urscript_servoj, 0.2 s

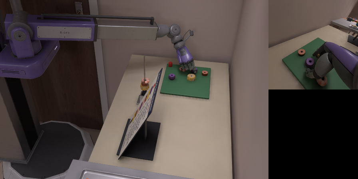R joints -21 80 298 -43 -67 116, 890 195 42, 40 11 -91, 27 -96 0, 30, tips 15 14 122, 15 82 123, 6 36 87, -9 31 78, -19 32 70. Torso joints 628. Base. Camera 804 -1246 1030, -13 77 -63, 99 15 -3
servoj([-0.3664, 1.4040, 0.298, -0.7538, -1.1703, 2.0300])
rq_move(173)
set_thumb([0.015, 0.014, 0.122])
set_index([0.015, 0.082, 0.123])
set_middle([0.006, 0.036, 0.087])
set_ring([-0.009, 0.031, 0.078])
set_little([-0.019, 0.032, 0.070])
set_torso([0.628])
set_base([0.000, 0.000, 0.0000])

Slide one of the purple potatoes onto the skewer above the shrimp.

servoj([-0.3649, 1.3922, 0.304, -0.7539, -1.1584, 2.0390])
rq_move(197)
set_thumb([0.015, 0.022, 0.122])
set_index([0.015, 0.077, 0.123])
set_little([-0.018, 0.033, 0.071])
